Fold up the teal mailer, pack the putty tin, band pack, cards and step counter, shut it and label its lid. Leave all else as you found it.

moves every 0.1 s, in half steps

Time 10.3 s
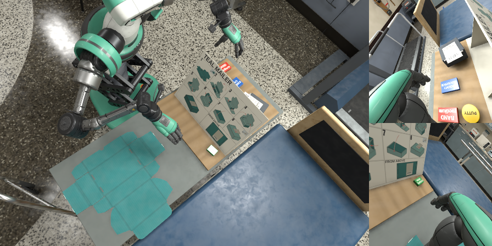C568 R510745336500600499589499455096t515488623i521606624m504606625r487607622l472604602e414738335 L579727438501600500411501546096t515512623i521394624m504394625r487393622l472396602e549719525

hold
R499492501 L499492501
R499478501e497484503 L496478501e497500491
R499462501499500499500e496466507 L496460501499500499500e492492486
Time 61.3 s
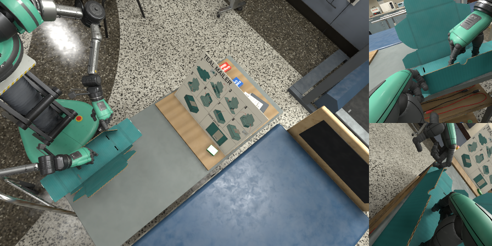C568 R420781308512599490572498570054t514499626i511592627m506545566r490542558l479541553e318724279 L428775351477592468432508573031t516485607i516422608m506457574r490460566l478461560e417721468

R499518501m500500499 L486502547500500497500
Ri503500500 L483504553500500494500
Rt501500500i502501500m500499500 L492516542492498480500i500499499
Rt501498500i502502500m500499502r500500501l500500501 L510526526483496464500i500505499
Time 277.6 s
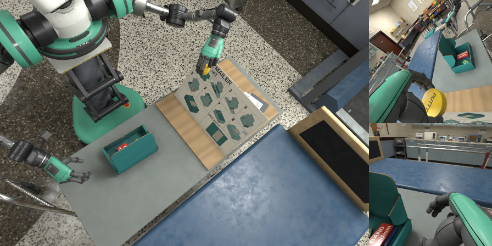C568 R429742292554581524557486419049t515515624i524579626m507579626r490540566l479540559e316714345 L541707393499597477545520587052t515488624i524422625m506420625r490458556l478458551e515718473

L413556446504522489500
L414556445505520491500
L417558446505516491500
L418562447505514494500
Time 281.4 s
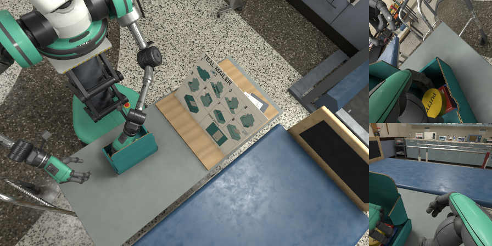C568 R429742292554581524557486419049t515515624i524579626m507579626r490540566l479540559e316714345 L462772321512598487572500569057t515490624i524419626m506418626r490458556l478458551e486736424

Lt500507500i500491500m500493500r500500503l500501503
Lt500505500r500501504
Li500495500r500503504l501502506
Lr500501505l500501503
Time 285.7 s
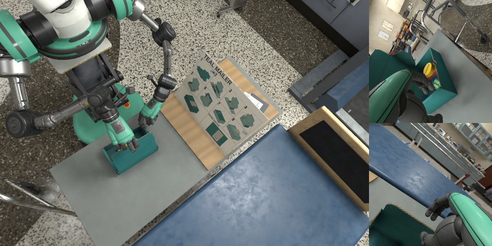C568 R473720313509599488557485419029t515525624i523569625m506569625r490540566l478539560e380716327 L489763353509594468576514563048t515485624i524422626m506421625r490460566l479461560e502738462

R500528503t500504500i500496500m500495500 L501518502
R500514500t500504500i500496500m500495500 L500518500
R500504500t500504500i500495500m500495500 L498516501
Rt500504500i500495500m500495500
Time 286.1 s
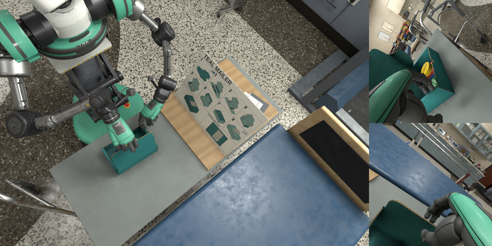C568 R473723313509599487557484419018t515530624i523564625m506562625r490540566l478539560e379718327 L489765353509594467577515562049t515485624i523421626m506421625r490460566l479461560e501739463

Rt500504500i500495500m500495500
Rt500504500i500495500m500495500 Li501500500
Rt499504500i500495500m500495500
Rt499504500i500495500m500495500
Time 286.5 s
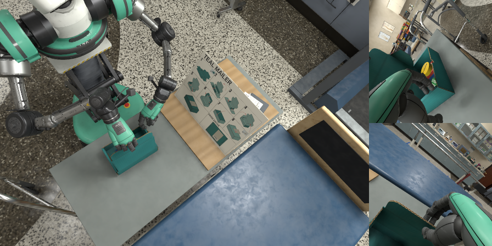C568 R473723313509599487557484419008t515534624i524557625m507556625r490540566l478539560e379718327 L489765353509594467577515562049t515485624i523421625m506421625r490460566l479461560e501739463

Rt500505500i500495500m500495500
Rt500505500i500495500m500495500 Li502500500
Rt500505500i500495500
R497502502494500495500t500504498i500498499m500498498e488498497
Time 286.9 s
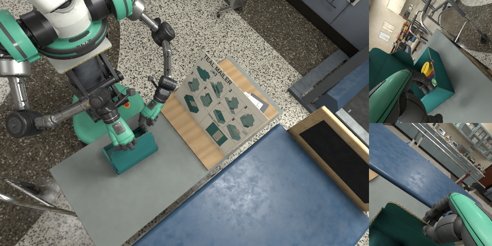C568 R473723313510599487557484419000t515537625i524553626m507552626r490540566l478539560e379718327 L490765353509594467577515563049t515485624i524421625m506421625r490460566l479461560e501739463

R493508511478500484500t502515494i498494497m499493496r500501498l501500498 L500510500
R488512517463500475500t503525488i497489494m498488492r500500497 Li501501500
R485516519455500469500t504528487i497487494m498486492l501500497
R485520517452502464500r500500497
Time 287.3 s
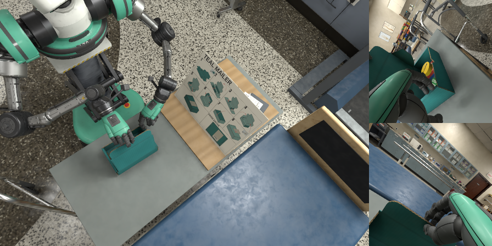C568 R471724316528588460550452428000t515540623i524552625m506552625r490540563l479539557e369722328 L490765353508594467577515562049t515485624i524421625m506421625r490460566l479461560e501739463

R485526517449502464500t504525488r500500497l500500498
R486532518449500464500r500500497l500500498e448530521
R488540520446500463500t502524489i495486493m496485491r500500497l500500498e454530523
R488546520447500465500e467532526
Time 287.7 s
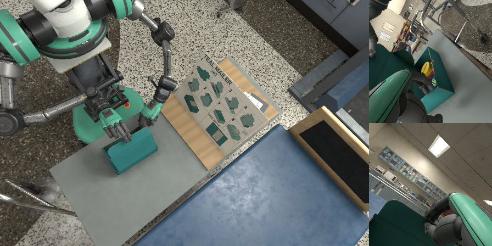C568 R468727319548555431531416455000t516543622i525555626m508555626r490540560l479539555e359728332 L489765353509594467577515563049t515485624i523421625m506421625r490460566l479461560e501739463

R489550516457500470500t502523489i495485494m496484492r500501497l500501498e480530523
R491552512468498479500 Li502501501
R493552511484498489500 L500510500
R495552509i495482492m496482490r499501499l500501498
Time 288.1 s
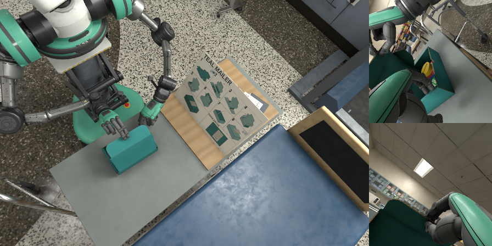C568 R465733323555533423518406473000t516545622i525556626m509556627r490541557l479540553e355733336 L489765353509594466576515563049t515485624i524421626m506421625r490460566l479461560e501739463

R496550508
R496550508t503522489i496484493m496483491r500501499
R496548505t503526487i498486494m495485492r500501499l500501499 Li501501500
R498548501
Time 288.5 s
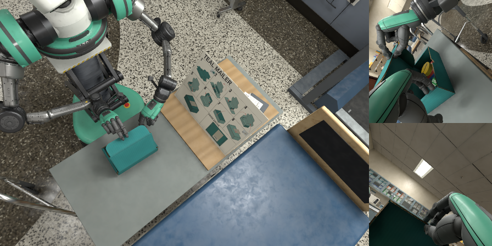C568 R464740326555532423518405474001t514540623i523555626m502558627r490542556l478542551e354735339 L490765353509594466576515563049t515485624i524421626m506421625r490460566l479461560e501739463

R499548496504502505500t505527487i498487495m503482491r500501499
R502546493t504527487i497484493m503480490
R506538488
R506524488
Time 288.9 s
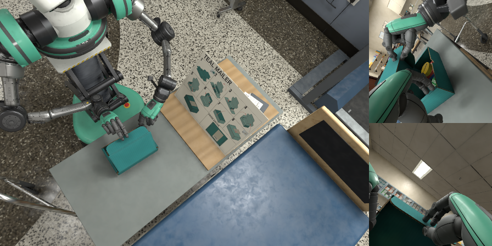C568 R463744327555530422517405475006t515535625i525555626m503558626r490543556l478542551e355737340 L489765353509594466576515563048t515485624i523422625m506421625r490460566l479461560e501739463

R502504496
R500486500e495488491 Li502501500
R502472496
R505466491
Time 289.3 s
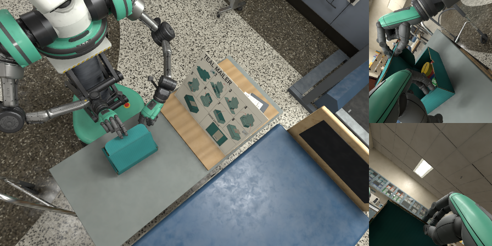C568 R463739327554533423519405473000t515540623i525554625m503555626r490543556l478542551e354735339 L489765353508594467577515562049t515485624i524421625m506421625r490460566l479461560e501739463

R509466488t503526488i495485493
R509470488
R505482494
hold
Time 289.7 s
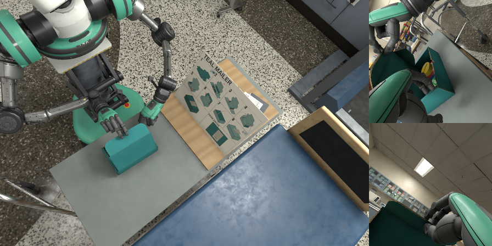C568 R464734325554534423520406472000t515542623i526554625m503554626r490543556l478542551e354734337 L489765353508594467577515562049t515485624i525421625m506421625r490460566l479461560e501739463

R502500499t503523489i494484493 Li500501501
hold
hold
Rt503519491i499485493m502485491
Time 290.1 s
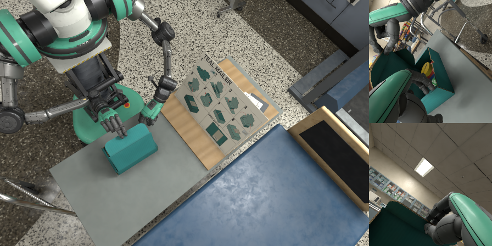C568 R464733326554534423520406472000t514542623i520554625m503554626r490543556l478542551e354734337 L489765353508594467577516562049t515485624i524421626m506421625r490460566l479461560e501739463

Rt501508497i501493497m501494497
Rt500499500i501500500m500501500
Rt500499500i499502500 Li500501500
Rt500499500i499502500m500502500
Rt500498500i499502500m500502500
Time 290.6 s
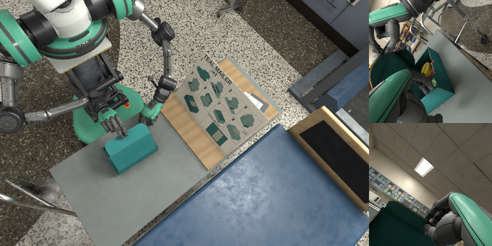C568 R464733325554534423520406472002t515540623i522557626m503557626r490543556l478542551e354734337 L489765353508594467577516562049t515485624i524421626m506421625r490460566l479461560e501739463

Rt500495500i500505500m499505499 Li500501500
Rt500488501i500510500m501510499r500497503l500499501
Rt500483501i501514499m502514499r500498506l501498505
Rt500480501i501516500m502517500r500499505l501497505 Li501501500
